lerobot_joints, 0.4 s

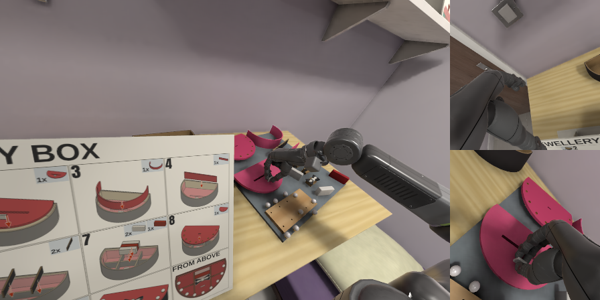R joints 101 116 -69 128 95 -63 10, 374 -452 48, 0 0 -100, 100 9 0, 1, tips 15 38 124, 24 54 126, 6 53 126, -10 40 62, -21 39 56. L joints 150 17 -66 69 85 -115 51, 510 84 405, 0 0 -100, -100 0 0, 96, tips 15 12 123, 23 -106 124, 6 -106 125, -10 -40 67, -21 -39 60. Torso joints 95. Base. Head -38 22. Camera 230 -60 388, 57 -57 -59, -59 -78 20
{"right_j1.pos": 100.7, "right_j2.pos": 115.7, "right_j3.pos": -68.7, "right_j4.pos": 128.1, "right_j5.pos": 95.4, "right_j6.pos": -62.7, "right_j7.pos": 9.8, "right_grip.pos": 1, "right_thumb_x.pos": 15.4, "right_thumb_y.pos": 37.5, "right_thumb_z.pos": 124.4, "right_index_x.pos": 23.9, "right_index_y.pos": 54.3, "right_index_z.pos": 125.6, "right_middle_x.pos": 6.4, "right_middle_y.pos": 53.3, "right_middle_z.pos": 125.7, "right_ring_x.pos": -9.7, "right_ring_y.pos": 39.9, "right_ring_z.pos": 61.6, "right_little_x.pos": -21.1, "right_little_y.pos": 39.2, "right_little_z.pos": 55.5, "left_j1.pos": 150.2, "left_j2.pos": 17.2, "left_j3.pos": -66.2, "left_j4.pos": 68.7, "left_j5.pos": 85.0, "left_j6.pos": -115.2, "left_j7.pos": 51.4, "left_grip.pos": 100, "left_thumb_x.pos": 15.1, "left_thumb_y.pos": 12.3, "left_thumb_z.pos": 123.0, "left_index_x.pos": 23.2, "left_index_y.pos": -105.6, "left_index_z.pos": 124.3, "left_middle_x.pos": 5.9, "left_middle_y.pos": -106.2, "left_middle_z.pos": 125.3, "left_ring_x.pos": -9.7, "left_ring_y.pos": -39.8, "left_ring_z.pos": 66.5, "left_little_x.pos": -21.0, "left_little_y.pos": -39.0, "left_little_z.pos": 59.9, "t1.pos": 94.9, "forward.pos": 0.0, "left.pos": 0.0, "turn_left.pos": 0.0, "pan.pos": -38.4, "tilt.pos": 22.2}

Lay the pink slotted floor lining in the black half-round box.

{"right_j1.pos": 101.0, "right_j2.pos": 115.2, "right_j3.pos": -66.0, "right_j4.pos": 127.5, "right_j5.pos": 96.9, "right_j6.pos": -65.2, "right_j7.pos": 10.0, "right_grip.pos": 0, "right_thumb_x.pos": 15.7, "right_thumb_y.pos": 44.0, "right_thumb_z.pos": 122.9, "right_index_x.pos": 23.0, "right_index_y.pos": 51.2, "right_index_z.pos": 124.6, "right_middle_x.pos": 6.1, "right_middle_y.pos": 50.2, "right_middle_z.pos": 124.3, "right_ring_x.pos": -9.7, "right_ring_y.pos": 40.5, "right_ring_z.pos": 59.9, "right_little_x.pos": -21.2, "right_little_y.pos": 40.2, "right_little_z.pos": 54.1, "left_j1.pos": 150.2, "left_j2.pos": 17.2, "left_j3.pos": -66.2, "left_j4.pos": 68.7, "left_j5.pos": 85.0, "left_j6.pos": -115.2, "left_j7.pos": 51.4, "left_grip.pos": 100, "left_thumb_x.pos": 15.0, "left_thumb_y.pos": 12.0, "left_thumb_z.pos": 123.1, "left_index_x.pos": 22.6, "left_index_y.pos": -105.7, "left_index_z.pos": 124.2, "left_middle_x.pos": 5.5, "left_middle_y.pos": -106.2, "left_middle_z.pos": 125.3, "left_ring_x.pos": -9.8, "left_ring_y.pos": -39.8, "left_ring_z.pos": 66.3, "left_little_x.pos": -21.4, "left_little_y.pos": -39.2, "left_little_z.pos": 60.2, "t1.pos": 94.9, "forward.pos": 0.0, "left.pos": 0.0, "turn_left.pos": 0.0, "pan.pos": -38.4, "tilt.pos": 22.2}
